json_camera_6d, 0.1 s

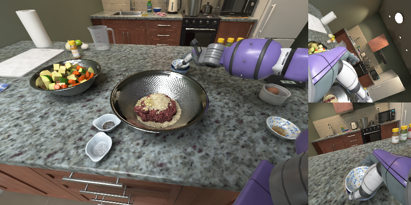R 133 -203 669, -62 23 75, 46 -67 59, 83, tips 16 2 125, 21 106 124, 3 94 126, -14 121 117. L -237 -139 70, 84 -42 33, 52 50 -69, 96, tips 15 12 123, 21 -106 124, 4 -106 125, -13 -107 122. Camera 361, 0 -74 -67
{"right": {"position": [0.133, -0.203, 0.669], "rotation": [-0.630, -0.711, -0.312, 0.462, -0.666, 0.586], "gripper": 0.083, "thumb": [0.016, 0.002, 0.125], "index": [0.021, 0.106, 0.124], "middle": [0.003, 0.094, 0.126], "ring": [-0.014, 0.121, 0.117]}, "left": {"position": [-0.237, -0.139, 0.070], "rotation": [-0.120, -0.756, -0.644, 0.522, 0.504, -0.688], "gripper": 0.096, "thumb": [0.015, 0.012, 0.123], "index": [0.021, -0.106, 0.124], "middle": [0.004, -0.106, 0.125], "ring": [-0.013, -0.107, 0.122]}}

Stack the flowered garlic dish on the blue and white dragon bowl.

{"right": {"position": [0.133, -0.201, 0.669], "rotation": [-0.630, -0.711, -0.312, 0.462, -0.666, 0.585], "gripper": 0.069, "thumb": [0.015, 0.012, 0.125], "index": [0.021, 0.106, 0.124], "middle": [0.004, 0.084, 0.125], "ring": [-0.014, 0.121, 0.117]}, "left": {"position": [-0.237, -0.139, 0.070], "rotation": [-0.119, -0.756, -0.644, 0.522, 0.504, -0.688], "gripper": 0.096, "thumb": [0.015, 0.012, 0.123], "index": [0.021, -0.106, 0.124], "middle": [0.004, -0.106, 0.125], "ring": [-0.013, -0.107, 0.122]}}
